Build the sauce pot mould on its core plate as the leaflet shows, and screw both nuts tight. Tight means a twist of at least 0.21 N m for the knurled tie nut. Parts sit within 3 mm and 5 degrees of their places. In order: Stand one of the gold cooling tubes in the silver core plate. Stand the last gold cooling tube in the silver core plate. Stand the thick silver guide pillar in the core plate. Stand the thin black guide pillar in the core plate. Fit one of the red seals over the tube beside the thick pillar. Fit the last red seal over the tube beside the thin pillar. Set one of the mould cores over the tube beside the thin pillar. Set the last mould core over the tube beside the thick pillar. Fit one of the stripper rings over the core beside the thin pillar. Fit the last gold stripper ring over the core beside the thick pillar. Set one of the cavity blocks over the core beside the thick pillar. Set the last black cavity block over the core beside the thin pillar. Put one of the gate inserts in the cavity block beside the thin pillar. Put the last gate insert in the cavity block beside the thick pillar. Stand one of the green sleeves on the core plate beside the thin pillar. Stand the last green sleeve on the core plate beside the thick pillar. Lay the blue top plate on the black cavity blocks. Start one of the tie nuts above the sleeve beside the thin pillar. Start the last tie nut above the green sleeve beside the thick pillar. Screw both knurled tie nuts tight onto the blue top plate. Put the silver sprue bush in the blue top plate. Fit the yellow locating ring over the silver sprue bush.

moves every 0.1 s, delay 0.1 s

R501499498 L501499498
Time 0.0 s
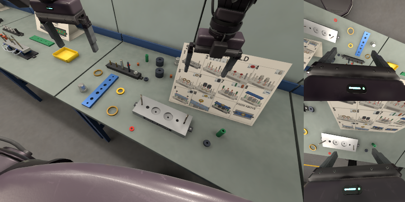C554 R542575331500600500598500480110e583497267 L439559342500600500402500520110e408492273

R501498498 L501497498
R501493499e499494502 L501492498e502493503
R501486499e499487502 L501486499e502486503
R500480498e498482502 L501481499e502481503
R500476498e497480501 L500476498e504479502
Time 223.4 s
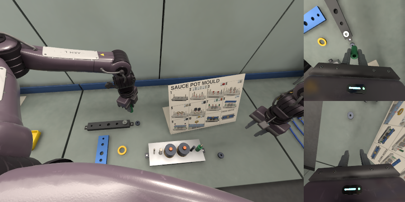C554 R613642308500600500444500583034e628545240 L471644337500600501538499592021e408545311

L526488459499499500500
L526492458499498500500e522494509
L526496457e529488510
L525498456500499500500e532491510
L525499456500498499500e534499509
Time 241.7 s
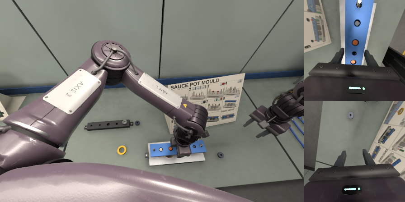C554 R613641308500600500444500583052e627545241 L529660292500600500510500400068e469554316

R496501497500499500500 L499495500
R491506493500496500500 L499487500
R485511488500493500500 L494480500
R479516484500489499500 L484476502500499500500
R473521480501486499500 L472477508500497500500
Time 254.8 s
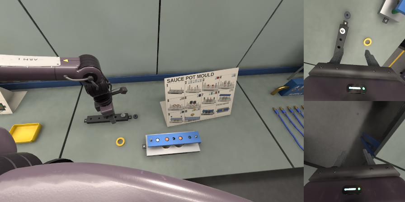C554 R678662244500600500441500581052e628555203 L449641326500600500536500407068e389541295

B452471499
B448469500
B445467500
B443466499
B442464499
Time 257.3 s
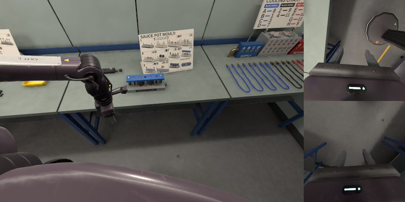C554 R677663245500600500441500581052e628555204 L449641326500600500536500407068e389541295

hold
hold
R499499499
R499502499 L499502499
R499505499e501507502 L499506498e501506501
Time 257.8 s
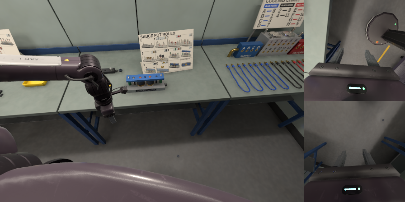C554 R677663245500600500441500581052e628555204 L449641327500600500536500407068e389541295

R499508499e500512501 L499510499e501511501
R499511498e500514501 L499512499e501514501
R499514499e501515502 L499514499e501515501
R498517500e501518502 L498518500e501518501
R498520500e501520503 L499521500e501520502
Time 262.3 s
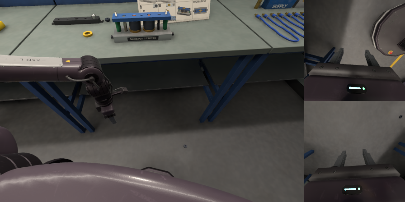C554 R677664245500600500441500581052e628556205 L449643326500600500536500407068e390542296

R499503499
hold
L499501499
hold
hold
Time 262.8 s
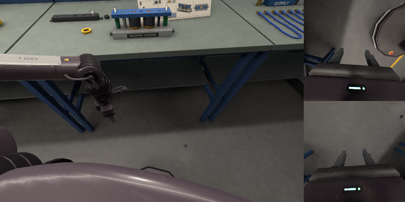C554 R677663245500600500441500581052e628555205 L449641327500600500536500407068e389541296

hold
R499501499 L500502500
R499503499e500505501 L500505500e501505501
R500507500e500509501 L499508499e500509500
R500510500e500512501 L499510499e500511500
R499512500e500514501 L499513500e501513501
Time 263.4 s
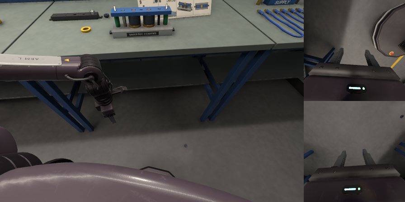C554 R677662245500600500441500581052e628554205 L449641327500600500536500407068e390541296

R499515500e500516501 L499516500e501517501
R499518499e500519502 L499519500e501520501
R499521499e501521502 L499522499e501521501
R500524500e501522504 L500525499e501523502
R500525499e501521505 L500525500e502523502
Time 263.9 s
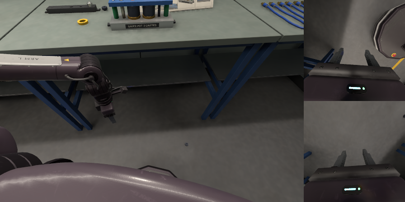C554 R677663245500600500441500581052e628554205 L449642327500600500536500407068e390541296

R500522500e501521503 L499523500e501522502
R499519500e500521501 L499520499e501520501
R499518500e500520501 L499519499e501519501
R499518499e500518501 L500518499e501518501
R499518500e500518502 L499519500e501519501
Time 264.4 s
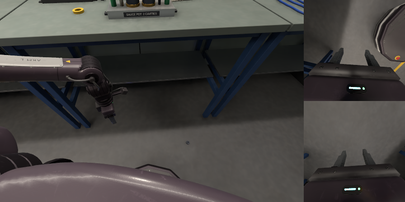C554 R677664245500600500441500581052e628555206 L449643327500600500536500407068e390542297

R499517500e500518502 L499519500e501519501
R500516500e500518501 L499518499e501518501
R499517500e500518501 L500517499e501518501
R499517499e500518501 L500517500e501518501
R500517499e501517502 L499518500e501518501
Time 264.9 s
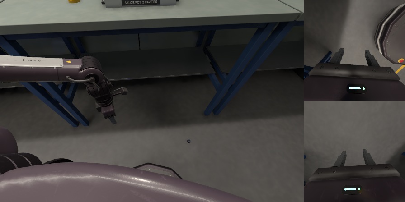C554 R677665245500600500441500581052e628555206 L449643327500600500536500407068e390542297

R500516499e500517501 L499517499e500518500
R499516500e500519501 L499517499e500518500
R499517500e500518502 L500518500e501518501
R500516500e501517502 L500517500e501517501
R499517500e500518501 L499517500e501518501
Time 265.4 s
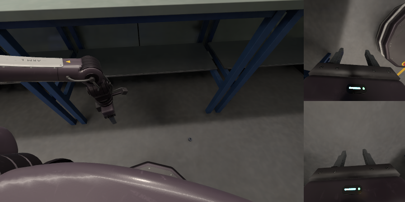C554 R677665245500600500441500581052e628555206 L449643327500600500536500407068e390542297

R499516500e500518500 L499517499e500518500
R500516500e500518501 L500518499e501518500
R500519499e500520501 L500520500e501520501
R499521500e500522501 L499522500e501522501
R499521500e500521502 L499522500e501522501
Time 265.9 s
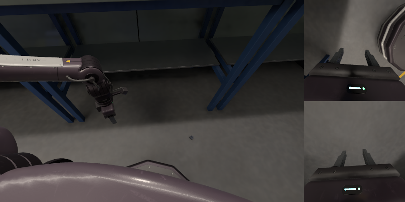C554 R677664245500600500441500581052e628554206 L449643327500600500536500407068e390541297

R500520499e500520502 L500520500e501520501
R500518500e500520501 L500518499e500519500
R499518500e500520501 L499519499e500520500
R500518500e500519501 L499519500e501519501
R500518500e500519502 L500520500e501519501
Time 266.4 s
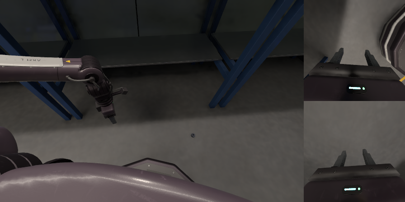C554 R677664245500600500441500581052e628555206 L449643327500600500536500407068e390542297

R499518500e500519501 L500519500e501520501
R499518499e500519501 L499518500e500519500
R500518499e500519501 L499519499e500519500
R500517500e500519501 L500519499e501519501
R500517500e500518501 L500518500e501518501
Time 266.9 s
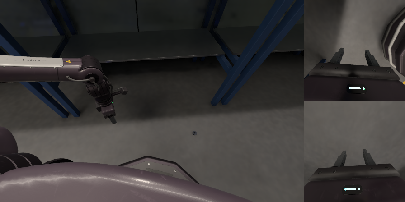C554 R677665245500600500441500581052e628555206 L449643327500600500536500407068e390542297

R500516500e500518501 L500517500e501518500
R499519500e500520501 L500520500e500520500
R499521500e500522501 L499522499e500522501
R500519500e500520501 L499520500e500520501
R500515500e500517501 L500516500e500517500
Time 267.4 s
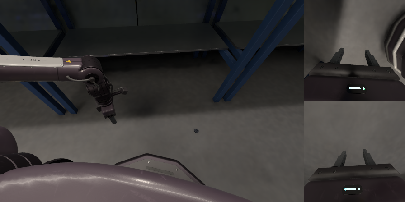C554 R677664245500600500441500581052e628555206 L449643327500600500536500407068e390542297

R500515499e500517501 L500516500e501517500
R500515500e500519499 L500515500e500518500
R499512500e499520497 L500513499e499517499
R500509500e499514498 L500509500e500512499
R500506500e500507501 L500506500e500507500
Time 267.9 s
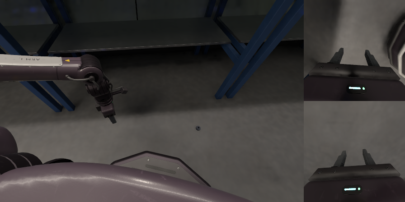C554 R677663245500600500441500581052e628555205 L449642327500600500536500407068e390541296

R499503499e500503501 L499504500
L499502500
hold
hold
R494500506500496499497
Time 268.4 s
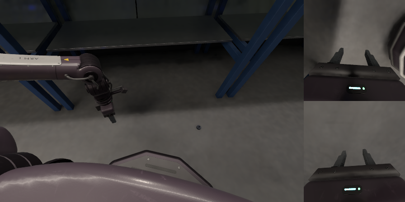C554 R677662245500600500441500581052e628554205 L449641327500600500536500407068e390541296

R486500513501492499500
R478499520502487498500
R472500526502484497500
R467500532504481497500
R464501535505479497500
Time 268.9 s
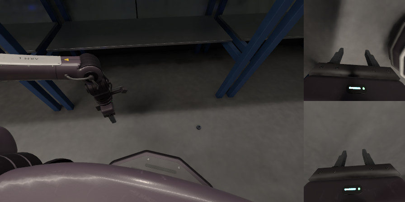C554 R666663256503600503425501566049e627554202 L449641327500600500536500407068e390541296

R463502537506478496500
R462502537508478496500
R462502537510478496500
R462503537510478497500
R462504537511478498500
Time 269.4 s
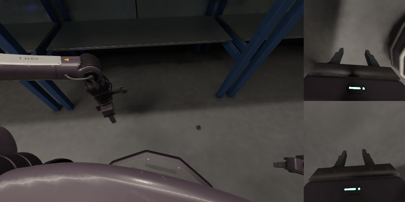C554 R645664276506598520404500529049e627554202 L449641327500600500536500407068e390541296

R462504537512478498500
R461504537513479499500
R460505537513479500500
R460505537513478501500
R460506537514478503500
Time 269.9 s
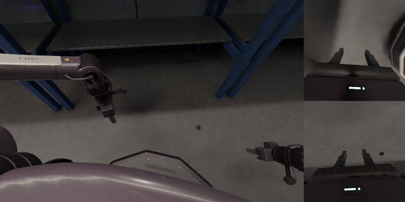C554 R623667297494591542401500487049e629554209 L449641327500600500536500407068e390541296

R460507536515478504500
R459508535515478505500
R459509534514478507500
R460510534514478508500
R460512533514478509500
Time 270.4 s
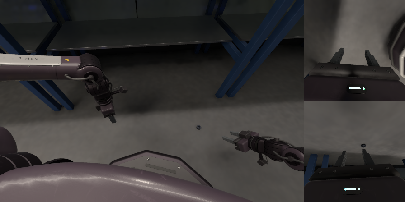C554 R600672316464575556415500447049e630560227 L449641327500600500536500407068e390541296

R460514532513478511500
R461516530512479512500
R464519527511480512500
R471521521507488508500
R480521515
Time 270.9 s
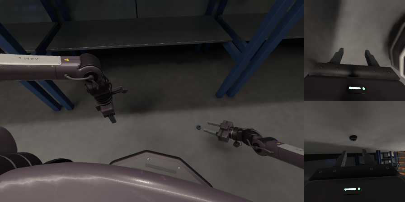C554 R578682333429551549443500418049e620579251 L449641327500600500536500407068e390541296

R489516510
R494512506
R498508502
R499504501
R500501501
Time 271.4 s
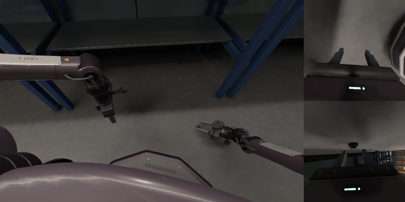C554 R573689336429550549443500418049e612589256 L449641327500600500536500407068e390541296

hold
hold
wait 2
R501500501
R502500501
hold
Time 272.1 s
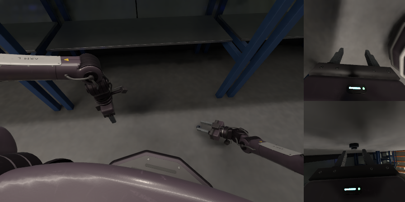C554 R573690337429550549443500418049e611590257 L449641327500600500536500407068e390541296

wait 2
R499500500
R498502500500499500500
R498503500
R499503500
R500503500
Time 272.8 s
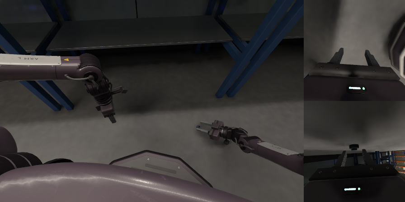C554 R573691337428550548444500417049e610591257 L449641327500600500536500407068e390541296

R500503500
R500504500
R500504500
R500503500
hold
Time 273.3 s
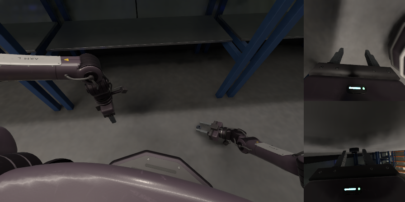C554 R573693337428550548444500417049e608593258 L449641327500600500536500407068e390541296

R500500500
R500501500
R499501500
R499501500
R500501500
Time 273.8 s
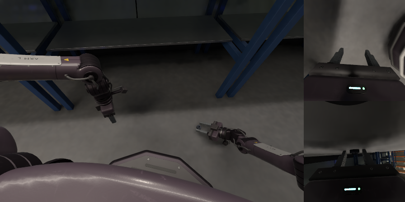C554 R573694337428550549444500417049e607594258 L449641327500600500536500407068e390541296

R500502500
R500499500
hold
hold
hold
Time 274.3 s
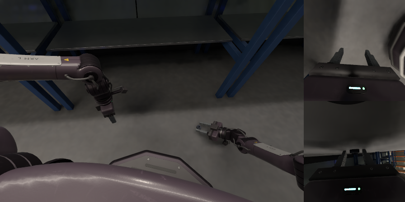C554 R573694337428550548444500417049e607594258 L449641327500600500536500407068e390541296

hold
hold
hold
hold
hold
R500499499500500500469
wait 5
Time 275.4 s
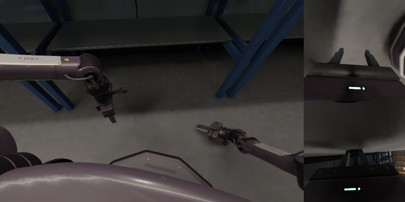C554 R573694337428550548444500417029e607594258 L449641327500600500536500407068e390541296

R500498500
R500496500500501499500
R500495498497501495500
R501495495493500490500
R502495492489500485500
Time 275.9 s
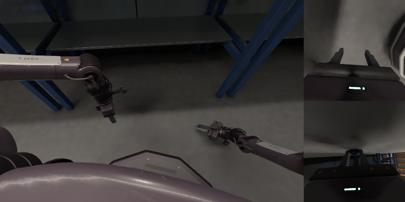C554 R573693336432556547443500418029e610591258 L449641327500600500536500407068e390541296

R503495489486500480500
R503495487484500478500e510467509
R503496486484500478500e504478507
R503497486484499478500e496483515
R503497487484499478500
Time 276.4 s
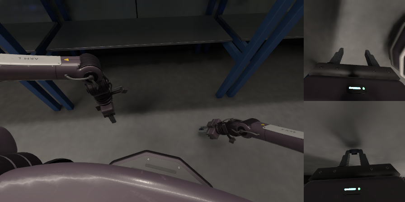C554 R575691330460587528443500418029e616573262 L449641327500600500536500407068e390541296

R503499487483500477500
R503500487483500477500e476498530
R503500487484500477500e471506530
R503501487484500477500
R503502488484500477500e456515531
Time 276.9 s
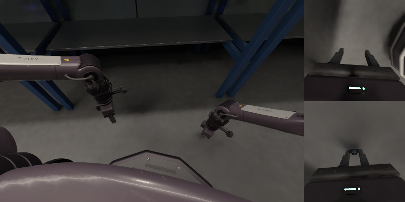C554 R577691322502600499444500417029e607568276 L449641326500600500536500407068e390541296

R503503487484501477500e450522527
R502504487486501480500
R501504489488500483500
R500503492492500488500
R499502496496501494500
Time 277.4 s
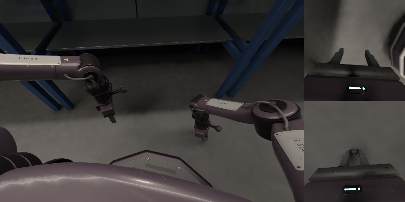C554 R579693316538589474444500417029e582578289 L449641326500600500536500407068e390541296

R499502499498501498500
R499502499499500499500
hold
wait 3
R500500499
R500501499
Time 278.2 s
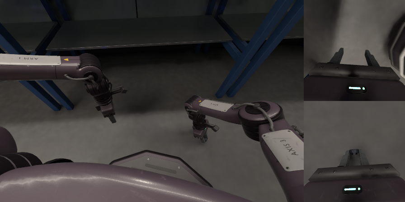C554 R579693315542586472443500418029e575581290 L449641326500600500536500407068e390541296

R500502500
R500502500
hold
hold
R500502500
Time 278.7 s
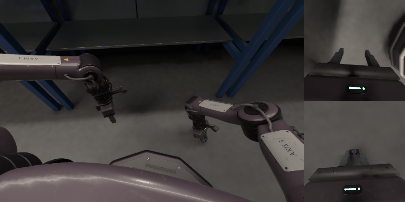C554 R580694315542586472443500418029e574582290 L449641326500600500536500407068e390541296

hold
R500499500
hold
R500499499
hold
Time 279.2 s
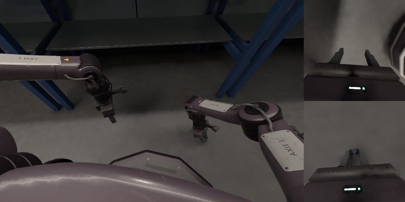C554 R580694315542586472443500418029e574581290 L449641326500600500536500407068e390541296

hold
hold
R500500500500500500521
hold
hold
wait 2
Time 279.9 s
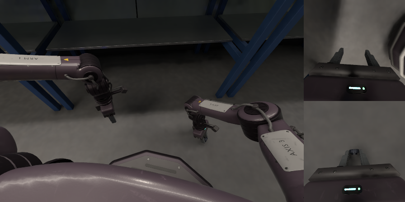C554 R579694315542586472443500418038e574581290 L449641326500600500536500407068e390541296

hold
hold
R500498500501500501500
R500496500502500503500
R501495500505500508500
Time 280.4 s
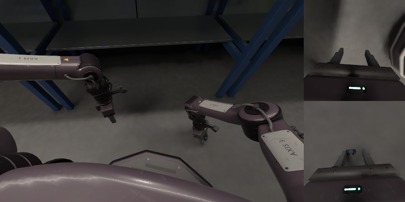C554 R579694315541587472443500418050e575581290 L449641326500600500536500407068e390541296

R501495500509500514500
R500495499513500519500
R500495500515500521500
R500496500516500522500
R500496500516500523500
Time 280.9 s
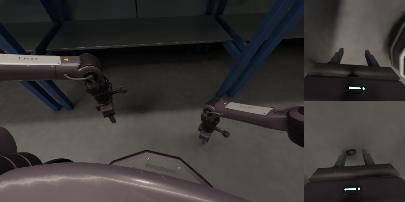C554 R579692315515598489444500417050e601572280 L449641326500600500536500407068e390541296

R500497500516500523500
R500498500516500523500
R501500500516500524500
R501500500517500523500
R501501499517500523500
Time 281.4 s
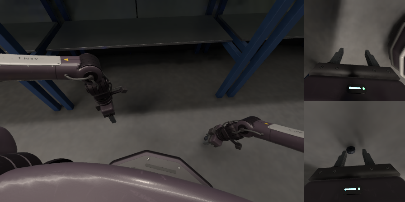C554 R579690315472594518444499417050e621570256 L449641327500600500536500407068e390541296

R501502500516500523500
R501504500516500523500
R502504499516500522500
R501504499514500518500
R500504498511500514500
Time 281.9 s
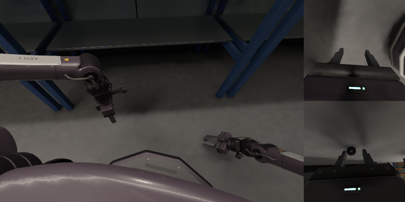C554 R579692315437565543444499417050e622580244 L449641327500600500536500407068e390541296

R500503498506500509500
R500502499503500504500
R500501500
hold
R500500500
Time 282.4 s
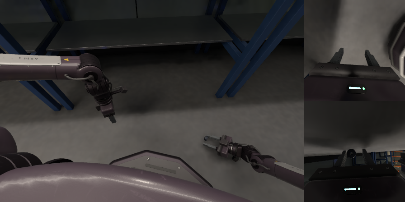C554 R579693315428550549444500417050e618589242 L449641327500600500536500407068e390541296

hold
hold
R500500500500500500468
hold
R500499500
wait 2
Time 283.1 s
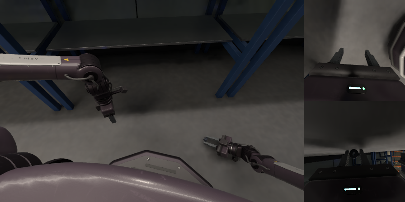C554 R579694315428550549444500417029e618589242 L449641327500600500536500407068e390541296

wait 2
R500498500
R500497500499500499500
R500496500496500495500
R500496500493500489500
R501496500489500484500
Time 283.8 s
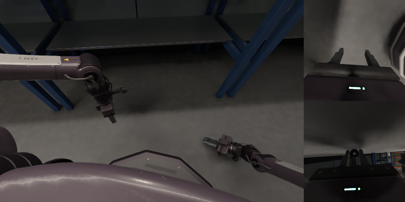C554 R579693315430553548444500417028e619586243 L449641327500600500536500407068e390541296

R500496499486500480500
R500496499484500478500
R501496499484500478500
R501497499484499478500e494485529
R501498499484499477500
